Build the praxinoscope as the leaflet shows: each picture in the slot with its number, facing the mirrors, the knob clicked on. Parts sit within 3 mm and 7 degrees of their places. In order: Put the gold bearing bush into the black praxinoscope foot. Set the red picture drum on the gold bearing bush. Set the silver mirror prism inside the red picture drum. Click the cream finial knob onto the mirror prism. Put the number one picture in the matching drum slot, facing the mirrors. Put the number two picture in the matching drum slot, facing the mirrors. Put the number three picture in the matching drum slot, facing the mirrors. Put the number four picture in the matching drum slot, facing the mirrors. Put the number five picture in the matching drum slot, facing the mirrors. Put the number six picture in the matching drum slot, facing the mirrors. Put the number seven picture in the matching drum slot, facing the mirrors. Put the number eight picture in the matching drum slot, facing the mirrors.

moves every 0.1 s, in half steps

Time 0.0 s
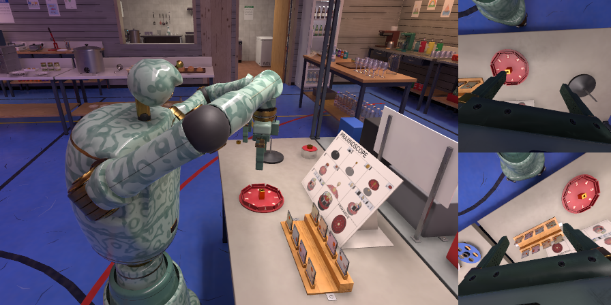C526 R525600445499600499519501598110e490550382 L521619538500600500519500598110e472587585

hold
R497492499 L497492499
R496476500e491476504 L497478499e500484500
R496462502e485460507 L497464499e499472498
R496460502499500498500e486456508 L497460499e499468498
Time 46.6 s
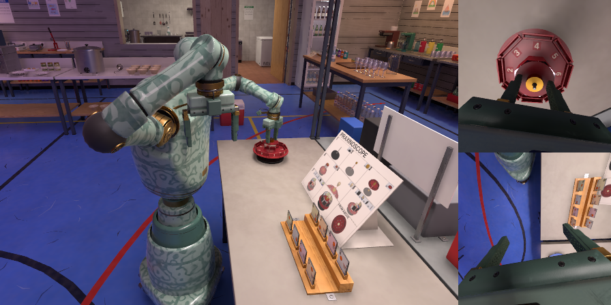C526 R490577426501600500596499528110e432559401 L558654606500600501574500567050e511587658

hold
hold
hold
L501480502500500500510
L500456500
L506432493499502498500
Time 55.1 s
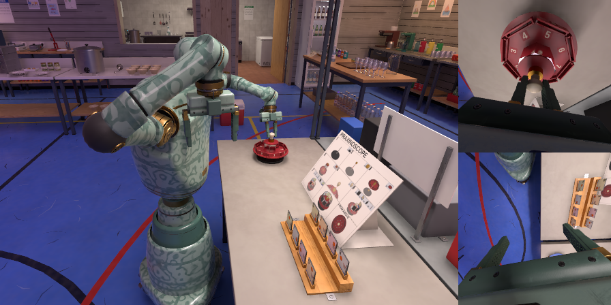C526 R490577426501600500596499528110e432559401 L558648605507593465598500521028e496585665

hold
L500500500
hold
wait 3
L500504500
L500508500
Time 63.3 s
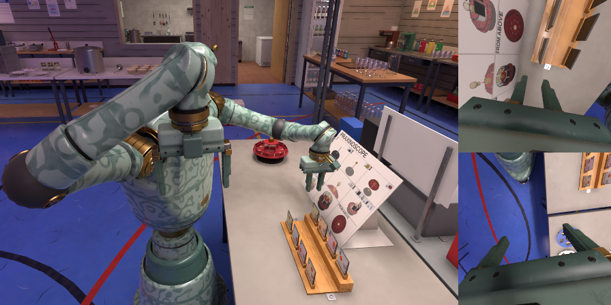C526 R484577368501600500598499518110e424559349 L579645470500600500401500487030e556611536

B521453486
B518459488
B515467490
B511475493
B507485496
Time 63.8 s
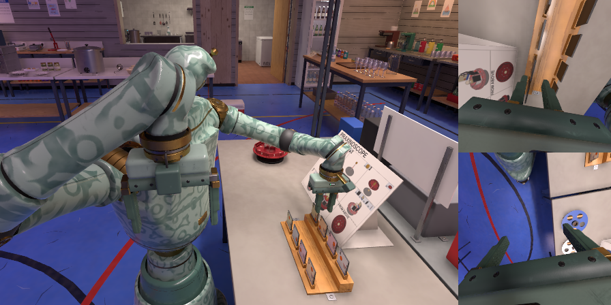C526 R479577343501600500599499514110e419559327 L579645442500600500400500491030e559611509

hold
hold
hold
hold
hold
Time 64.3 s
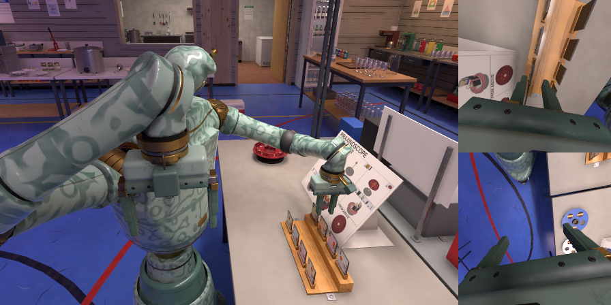C526 R479577342501600500599499514110e419559326 L579645441500600500400500492030e559611507

hold
hold
hold
hold
L505512506
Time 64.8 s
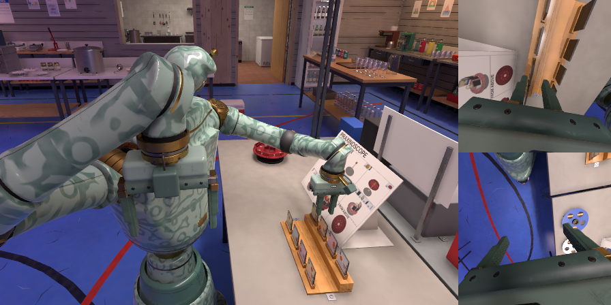C526 R479577342501600500599499514110e419559326 L579645441500600500400500492030e559611507

L510526513
L509538509
L503544503
L500546500
L500544500
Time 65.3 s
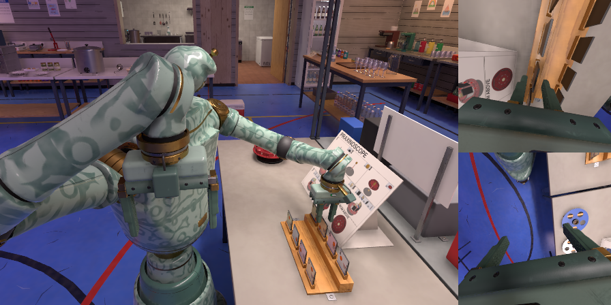C526 R479577342501600500599499514110e419559326 L581655442500600500400500492030e556619508

L500534500
L498524501
hold
hold
hold
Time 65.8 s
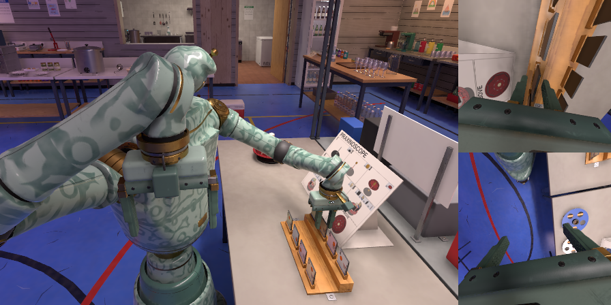C526 R479577342501600500599499514110e419559326 L581661443500600500400500492030e554623507

L500500500500500500470
hold
hold
hold
hold
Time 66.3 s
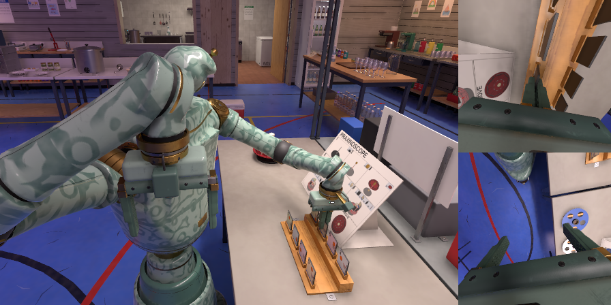C526 R479577342501600500599499514110e419559326 L581661442500600500400500492003e554623507

hold
L501474502
L501448502
L499418503500498500500
L499398507500494500500
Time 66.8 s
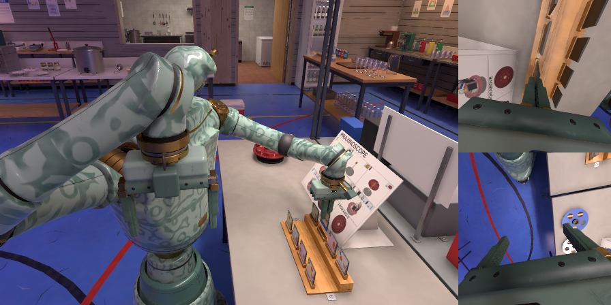C526 R479577342501600500599500514110e419559326 L581648443500600500400500491003e558615508

L494404527501476502500
L491424548503456501500
L488458567503440503500
L486486576502430504500
L487498578502426504500e487480578
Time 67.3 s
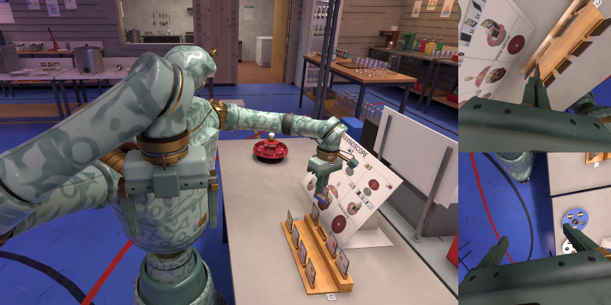C526 R479577342501600500599500514110e419559326 L578635458500600500417500445003e561599523

L486502576502426504500e482484574
L484502577504426505500
L484502577504426505500
L486500576502426504500
L486502576502426504500
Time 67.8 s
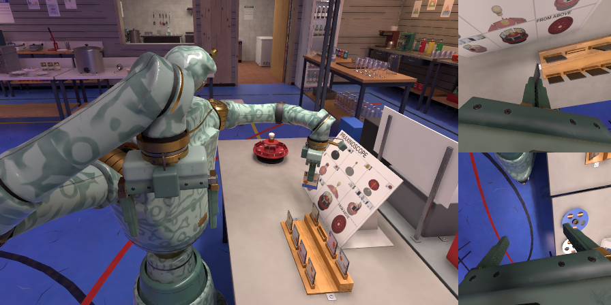C526 R479577342501600500599499514110e419559326 L575635478497600500471499404003e555594543

L486500576502426504500
L486500576500428504500
L488500576499428503500
L488502576502428504500
L488502576502428504500
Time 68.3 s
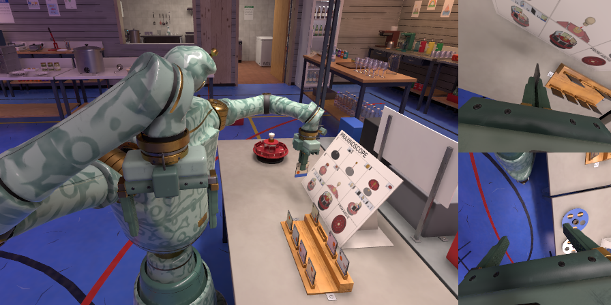C526 R479577342501600500599499514110e419559326 L572636499495600497539499408003e542589562

L487502574499428503500
L487500574499428503500
L488500576499428503500
L488500576499428503500
L488502576499428503500
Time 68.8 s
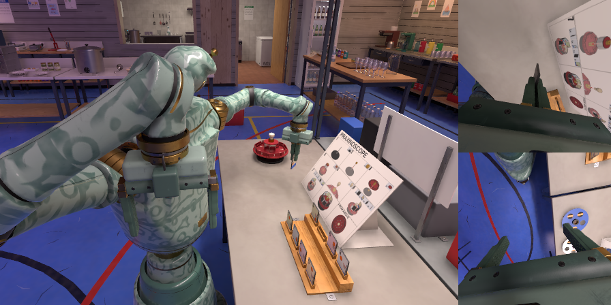C526 R479577342501600500599499514110e419559326 L568636519497600493589499454003e524585576

L490500575498428501500
L490500575498428501500
L488500576498428501500
L490500577498428501500e434484519
L490502577498428501500e438490514
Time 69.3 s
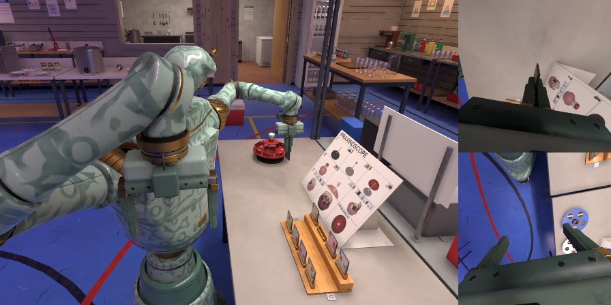C526 R479577342501600500599499514110e419559326 L566636540503599490598499520003e505579584

L490502575498428501500
L488500576500428500500
L489500577500428500500
L490500577500428500500
L490502577500428500500e461488500
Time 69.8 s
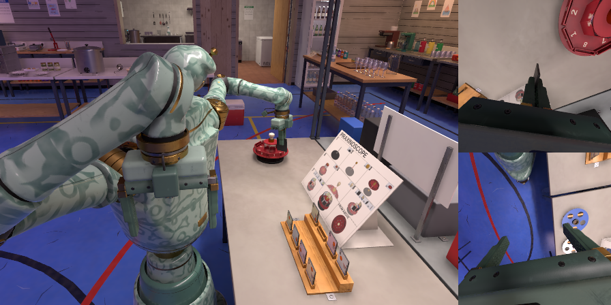C526 R479577342501600500599499514110e419559326 L563637560509599493563500578003e491574585

L489502577499428498500e460490498
L489500579499428498500e462484497
L489502577499430498500e472484497
L489512573502434499500e481488497
L490536557502448499500
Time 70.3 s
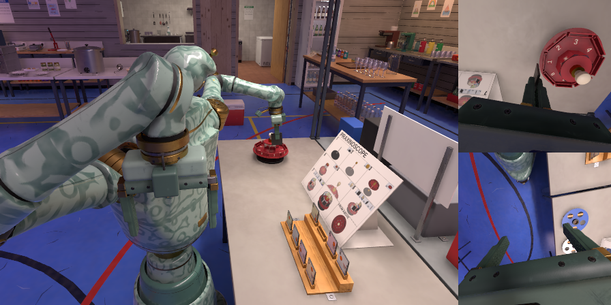C526 R479577342501600500599499514110e419559326 L560639581513599500503500600003e483571585

L495554537500466500500
L497550517500484500500
L498536505502494499500
L500516500
L499504498
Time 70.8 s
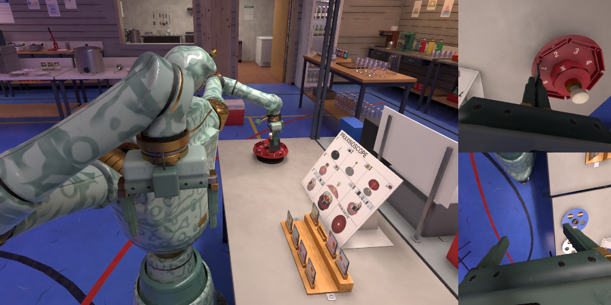C526 R479577342501600500599499514110e419559326 L559649584513599502491499600003e484572585

hold
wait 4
L499500503
L499504507
L500506509
L500506509
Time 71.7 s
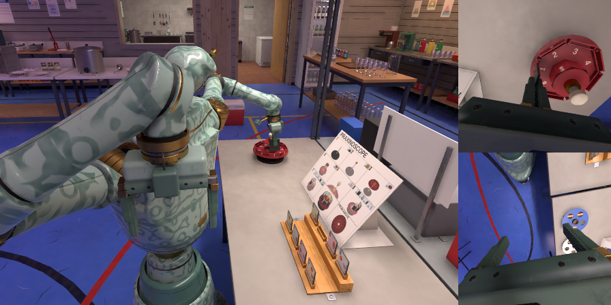C526 R479577342501600500599499514110e419559326 L559650585513599502491499600003e484572585

L499504507
L499502503500498500500
L498502501
L500504500
L500506500
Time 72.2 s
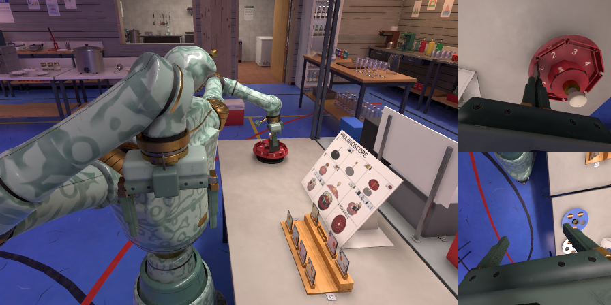C526 R479577342501600500599499514110e419559326 L559651586513599502490499600003e484572585

L500508500
L500508500e501510502
L500508500
L497508499
L495508498500502500500
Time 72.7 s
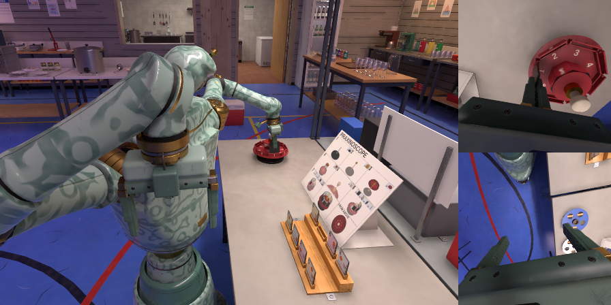C526 R479577343501600500599499514110e419559326 L559654586513599502490499600003e485574586

L495506498499502503500
L498508501498500505500
L503510501499500507500
L504510498500502511500
L502508499499500512500
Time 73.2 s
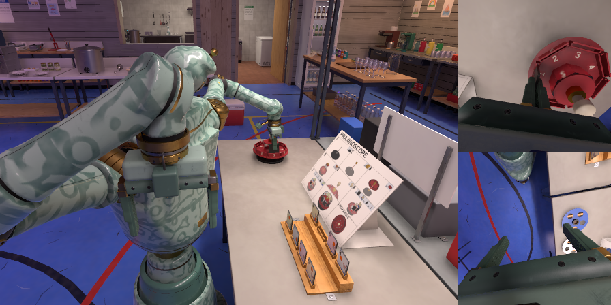C526 R479577343501600500599499514110e419559326 L559656586507600501492499600003e488574586

L502508499499500512500
L503508501500500509500
L503508501499500507511
hold
L500500500
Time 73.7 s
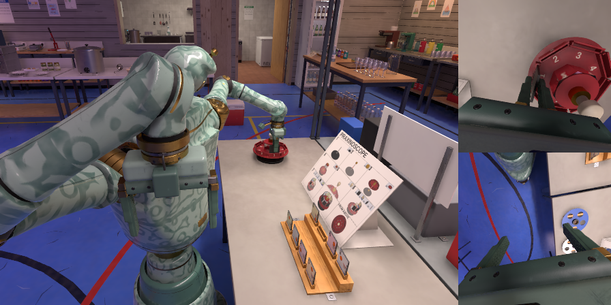C526 R479577342501600500599499514110e419559326 L560658586499600500491500600014e493575585

hold
hold
hold
hold
hold
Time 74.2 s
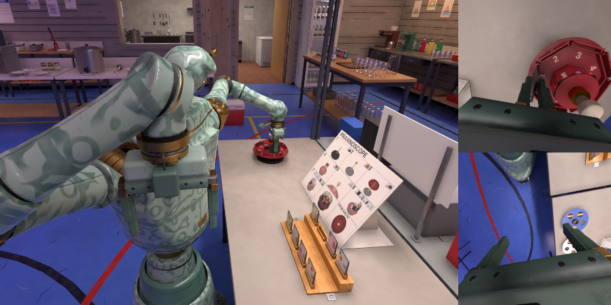C526 R479577342501600500599499514110e419559326 L560658586500600500491500600014e493575585

hold
hold
hold
L500476500500500500516
L500450500
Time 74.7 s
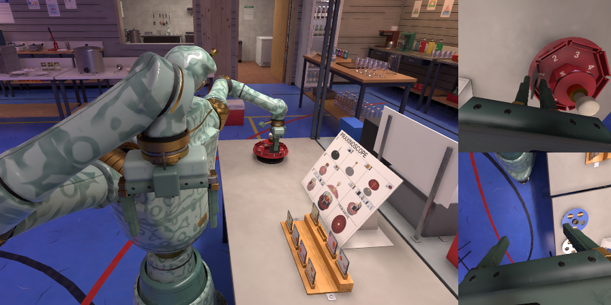C526 R479577343501600500599500514110e419559326 L560654586500600500491500600030e493575585

L499422494500504500500
L499408483500514500500e479482498
L498426457500536500500e487492499
L499458430500558500500e500502500
L500486417500568500500e509508500
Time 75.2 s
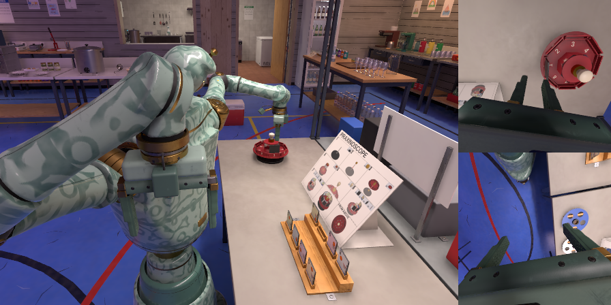C526 R479577342501600500599500514110e419559326 L559638575500600501523499597030e489571585

L500500412500572500500e518514501
L500506412500572500500e522514501
L498506413500572500500e529516500
L500506412498572501500e535518500
L500504412498572501500e540516497
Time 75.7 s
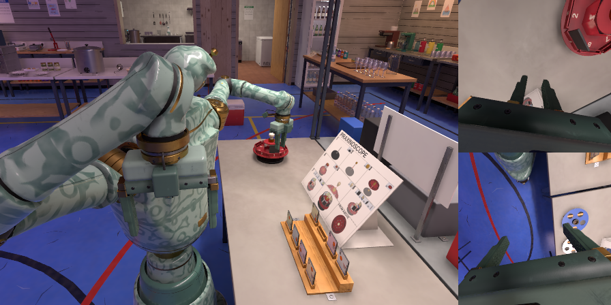C526 R479577342501600500599499514110e419559326 L560639551500600501579499561030e495575585

L498504413498572501500e546518495
L499506415500570500500e551520492
L499506415500570500500e557520490
L498506413498570501500
L498504413498570501500
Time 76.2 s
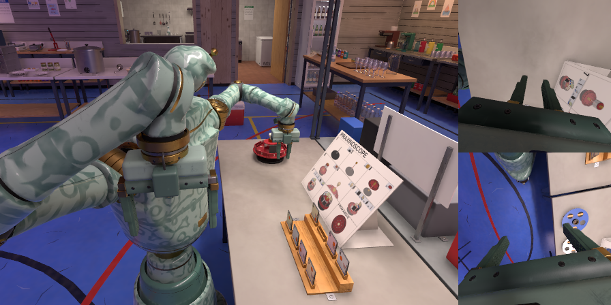C526 R479577342501600500599500514110e419559326 L559641528500600501600500499030e510580582

L499504415499572498500
L499504415499572498500
L499506415498570501500
L498506413498570501500
L498506413499570498500
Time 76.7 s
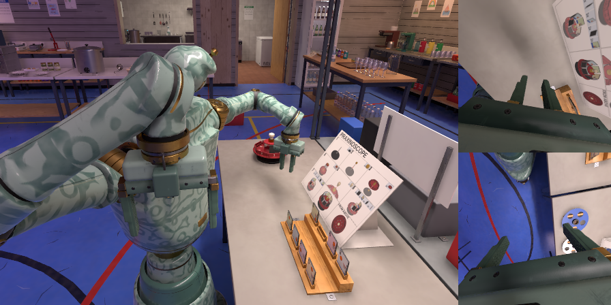C526 R479577342501600500599500514110e419559326 L559642504500600500577500436030e530587573

L498504413499570498500
L499504415500570500500
L499504415498572501500e565520429
L499506415498572501500
L499504415497570499500
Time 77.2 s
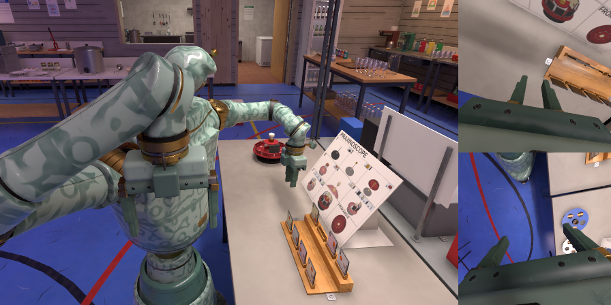C526 R479577342501600500599500514110e419559326 L559644481500600500520500402030e548594554

L499504415499570498500
L498504413499570498500
L498504413497570499500
L499506415497570499500
L499506415497570499500
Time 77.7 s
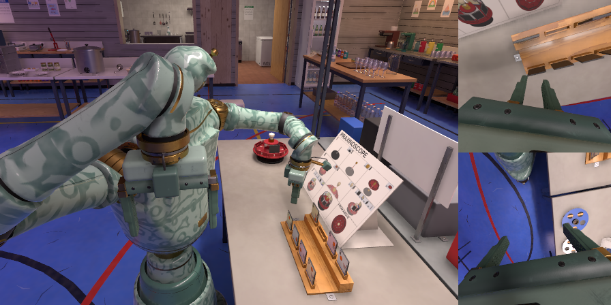C526 R479577342501600500599500514110e419559326 L559645457500600500455500411030e559601531

L499504415499570498500
L499504415499572498500
L499504415497572499500
L499506415497570499500e494534413
L500506417497568499500e488532414
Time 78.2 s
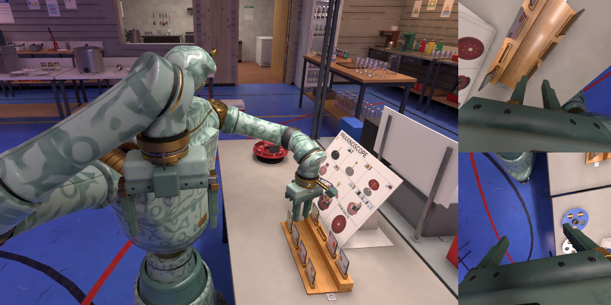C526 R479577342501600500599500514110e419559326 L559647434500600500409500459030e561607506

L502510420497566499500e483530418
L503526437499552498500e478540435
L501546458499534498500
L500544480497518499500
L502532495
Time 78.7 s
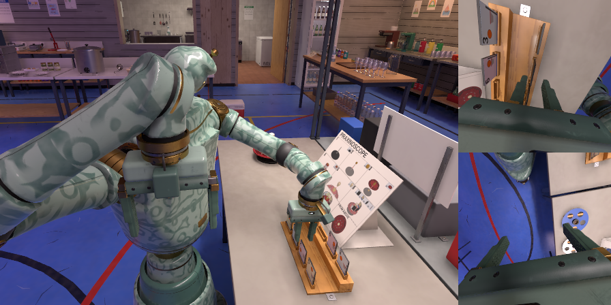C526 R479577342501600500599500514110e419559326 L559655421499600500400499494030e555617491

L501518502
hold
hold
hold
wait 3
L503516501
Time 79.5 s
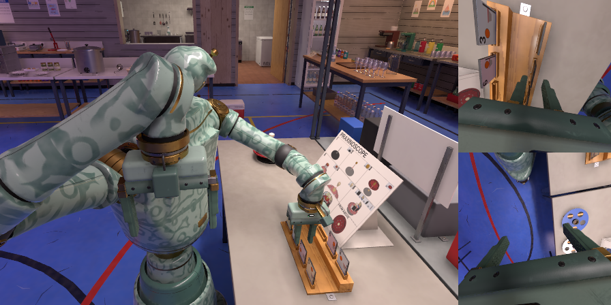C526 R479577342501600500599499514110e419559326 L559657421500600500400500493030e554619491

L503532501500498500500
L503540501
L503540501
L503534501500498500500
L503524501
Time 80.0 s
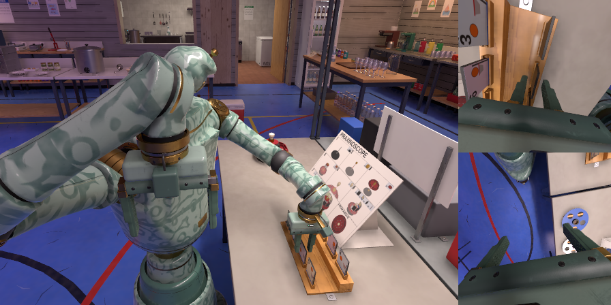C526 R479577342501600500599499514110e419559326 L560667422500600500400500492030e551626491

L500512500
hold
hold
L498498501499500498470
hold
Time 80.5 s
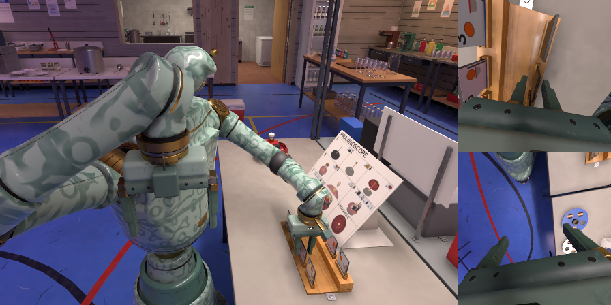C526 R479577342501600500599499514110e419559326 L560668421500600500400500491028e550627492

hold
hold
hold
hold
L500480500
L500456500
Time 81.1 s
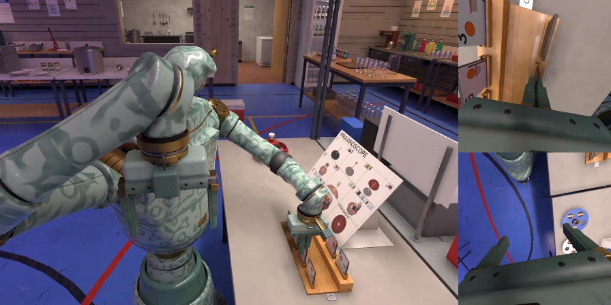C526 R479577342501600500599500514110e419559326 L560667421500600500400500491003e551626492

L501428502
L499408507501498502500
L497404523501486502500
L496412545503470501500
L498444573503452503500
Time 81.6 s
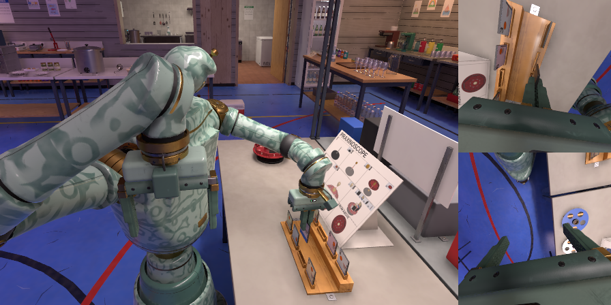C526 R479577342501600500599499514110e419559326 L560645426501600500402501480003e560608496

L496476594503440503500e516464589
L496492603503434503500
L494498604504432505500
L493498602504434505500
L493496602503432503500
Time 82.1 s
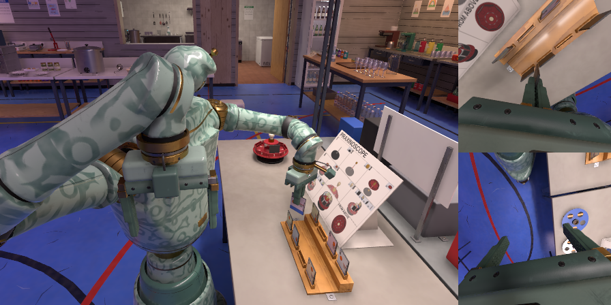C526 R479577342501600500599499514110e419559326 L559641452499600501430500429003e561600523

L493498602503432503500
L495498601502432504500
L495498601502432504500
L493498602502432504500
L492498600502434504500
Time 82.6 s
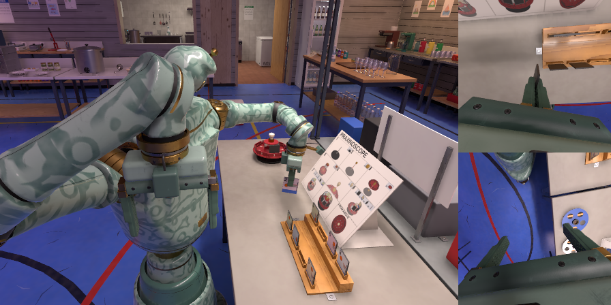C526 R479577342501600500599499514110e419559326 L558641479496600500485499401003e551594550

L490498601502434504500
L490496601502432504500
L492496600502432504500
L490498601499432503500
L489498599499434503500
